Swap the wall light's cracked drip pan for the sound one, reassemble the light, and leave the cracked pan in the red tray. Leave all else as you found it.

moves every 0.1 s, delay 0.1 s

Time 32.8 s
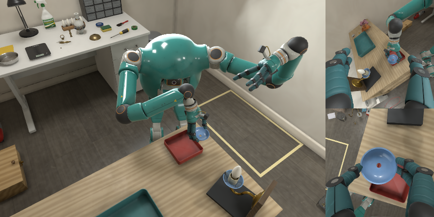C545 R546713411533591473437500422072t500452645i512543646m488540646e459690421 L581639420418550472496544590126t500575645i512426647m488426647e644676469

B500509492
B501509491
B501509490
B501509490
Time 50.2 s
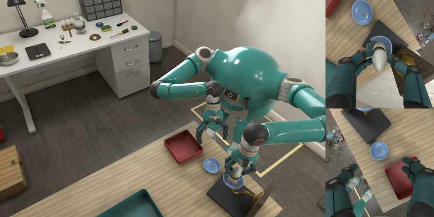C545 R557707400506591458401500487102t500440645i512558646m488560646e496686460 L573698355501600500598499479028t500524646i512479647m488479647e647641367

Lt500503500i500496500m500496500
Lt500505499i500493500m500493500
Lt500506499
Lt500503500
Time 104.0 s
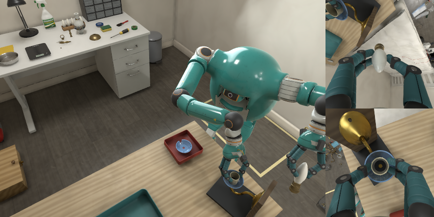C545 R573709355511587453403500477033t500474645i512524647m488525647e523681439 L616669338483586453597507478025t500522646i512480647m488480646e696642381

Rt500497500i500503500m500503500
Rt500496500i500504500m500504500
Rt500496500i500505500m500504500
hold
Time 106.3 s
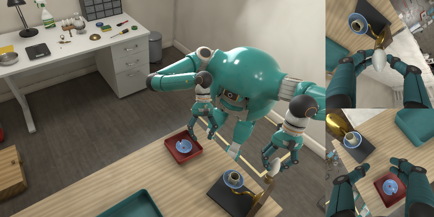C545 R538687392499580441400500501045t500468645i512531647m488531647e489678468 L593674347492597478598503479025t500522646i512480647m488480646e670634372

R474499527498505499500e483502532 L460513514515500494500
R481500520499504500500 L462515513514500494500
R491499511 L468515511510500497500
R498499503500501500500 L477516508506500499500
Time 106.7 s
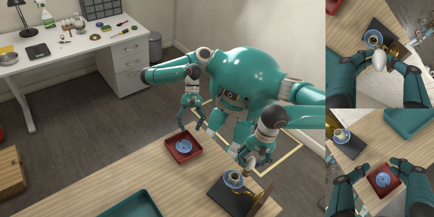C545 R529687402496579439400500507045t500468645i512531647m488531647e483679479 L577680354500600498598500479025t500522646i512480647m488480646e649634369

L487515505
L495513502
L499508501
hold
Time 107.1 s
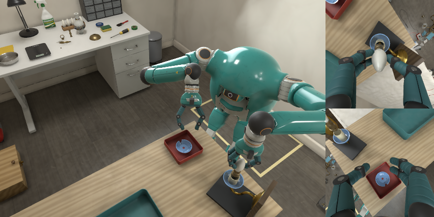C545 R529687402496579439400501508045t500468645i512531647m488531647e483679479 L573686355500600500598500479025t500522646i512480647m488480646e646637369

hold
L501503500
L502507500
L501511500
L500513500
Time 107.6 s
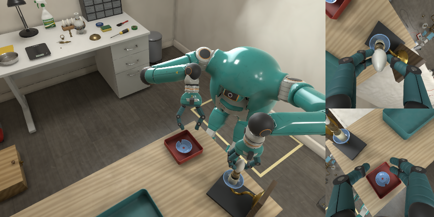C545 R529687401496579439400501508045t500468645i512531647m488531647e483679479 L574688355500600500598500479025t500522646i512480647m488480646e647638368

L500514500
L500513500
L500510500
L501508500
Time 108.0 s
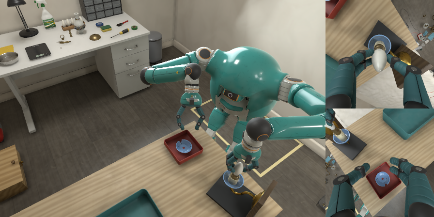C545 R529687401496579439400501508045t500468645i512531647m488531647e483679479 L573694355500600500598500479025t500522646i512480647m488480646e647640367

L500505500
hold
hold
L500499500
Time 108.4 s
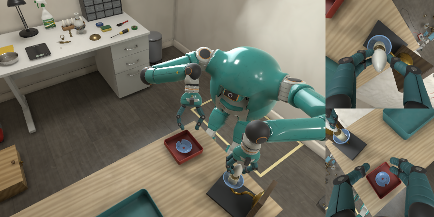C545 R529687401496579439400501508045t500468645i512531647m488531647e483679479 L574695355500600500598500479025t500522646i512480647m488480646e648640367

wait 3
L500500500
L500501501
L500502501
L500503500
L500504500
L500504500
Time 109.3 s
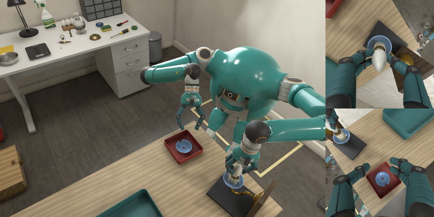C545 R529687401496579439400501508045t500468645i512531647m488531647e483679479 L573696355500600500598500479025t500522646i512480647m488480646e648641367

L500503500
L500503500
hold
hold
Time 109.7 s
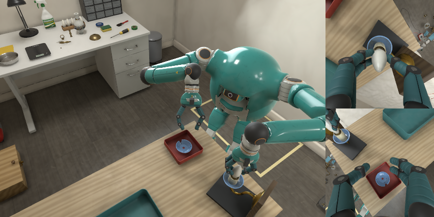C545 R529687401496579439400501508045t500468645i512531647m488531647e483679479 L573698355500600500598500479025t500522646i512480647m488480646e648641367

L500500500500522499500
L500500500500543499500
L500501500501550500500e500503499
L500501501501551500500
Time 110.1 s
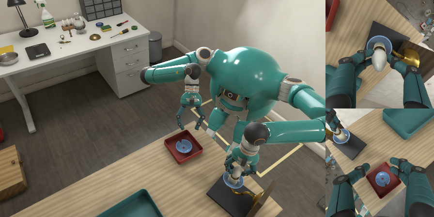C545 R529687401496579439400501508045t500468645i512531647m488531647e483679479 L573698355500600500581500441025t500522646i512480646m488480646e647642366

L500500501500551500500
R500500500 L500501501500551500500
L501501501500551500500
L501501501500551499500
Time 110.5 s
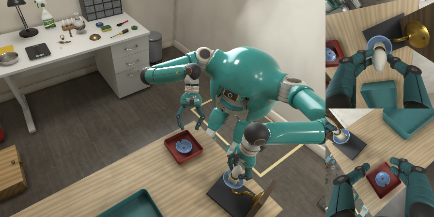C545 R529687401496579439400501508045t500468645i512531647m488531647e483679479 L573698355500600500517500401025t500522646i512480646m488480646e648645365

L501501501500551499500e498502499
L501501501500551499500
L501501501501551500500
L501501501501551500500t500483494m500511496
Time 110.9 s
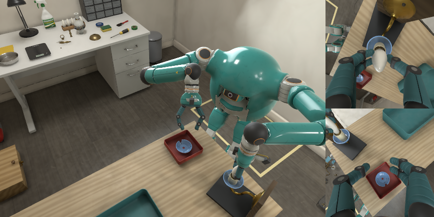C545 R529687401496579439400501508045t500468645i512531647m488531647e483679479 L573698355500600499443499418025t500522646i512480646m488480646e647647365

L501501501500551499500
L501501501500551499500
L502501501501551499500e500503499
L502501501501551500500
